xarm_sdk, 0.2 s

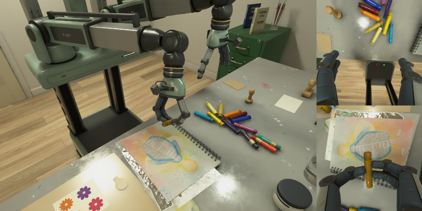R 691 -63 833, 25 -30 -92, -97 -16 -21, 8, tips 0 -14 128, 12 11 130, -12 11 130. L 637 208 911, 0 0 -100, 0 -100 0, 126, tips 0 75 145, 12 -74 147, -12 -74 147. Camera 1019 -376 1253, -62 50 -61, 65 76 -3
right.set_servo_cartesian([690.9, -63.2, 833.0, -167.3, -19.1, -85.1])
right.set_gripper_position(53)
right.move_thumb(0.0, -14.1, 128.4)
right.move_index(11.5, 10.9, 130.1)
right.move_middle(-11.5, 10.9, 130.1)
left.set_servo_cartesian([636.9, 207.7, 910.9, 180.0, 0.0, 0.0])
left.set_gripper_position(850)
left.move_thumb(0.0, 75.1, 145.4)
left.move_index(11.5, -74.1, 146.5)
left.move_middle(-11.5, -74.1, 146.5)

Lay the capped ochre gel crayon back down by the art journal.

right.set_servo_cartesian([695.8, -83.4, 821.4, -173.1, -9.7, -89.6])
right.set_gripper_position(0)
right.move_thumb(0.0, 7.9, 111.2)
right.move_index(11.5, -8.9, 116.2)
right.move_middle(-11.5, -8.8, 117.3)
left.set_servo_cartesian([636.8, 207.8, 910.9, 180.0, 0.0, 0.0])
